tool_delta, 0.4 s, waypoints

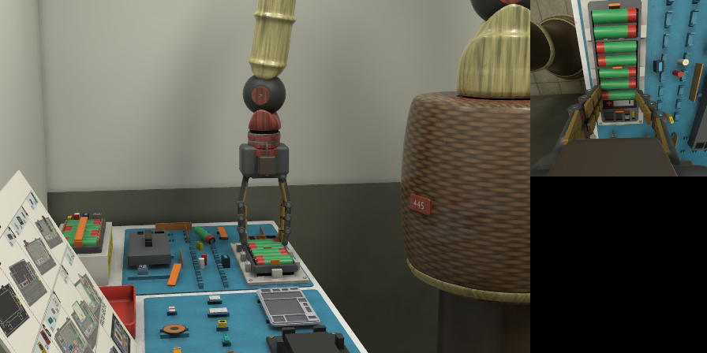R -2 398 1508, 0 100 0, -99 0 -15, 64. Base. Camera 1270, 0 18 98, 100 0 0

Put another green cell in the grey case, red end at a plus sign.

R500500501500500500515 B500500500
